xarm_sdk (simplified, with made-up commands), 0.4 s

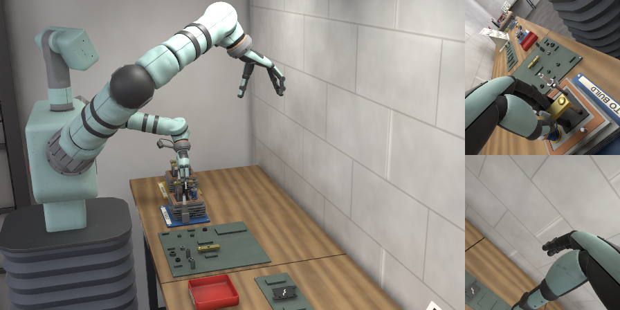R 484 -282 1465, 0 0 -100, 100 0 0, 81, tips 13 -10 103, 18 89 104, 3 90 105. L 378 390 1007, 0 -1 -100, -6 100 -1, 13, tips 13 -27 104, 20 -53 105, 6 -53 105. Base. Camera 85 -1639 1756, 22 93 -30, 97 -24 -3
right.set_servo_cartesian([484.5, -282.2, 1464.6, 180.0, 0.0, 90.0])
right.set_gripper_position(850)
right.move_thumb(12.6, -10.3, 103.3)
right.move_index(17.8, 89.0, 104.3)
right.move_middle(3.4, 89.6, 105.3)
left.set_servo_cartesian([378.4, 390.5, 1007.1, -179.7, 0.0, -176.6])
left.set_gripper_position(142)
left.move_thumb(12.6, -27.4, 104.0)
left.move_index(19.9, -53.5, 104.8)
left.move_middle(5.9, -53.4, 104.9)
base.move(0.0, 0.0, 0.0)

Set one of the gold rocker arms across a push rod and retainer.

left.set_servo_cartesian([378.3, 390.5, 1005.4, -179.7, 0.0, -176.5])
left.set_gripper_position(2)
left.move_thumb(12.6, -30.4, 103.0)
left.move_index(19.9, -52.5, 103.8)
left.move_middle(5.8, -51.4, 103.9)
base.move(0.0, 0.1, 0.0)
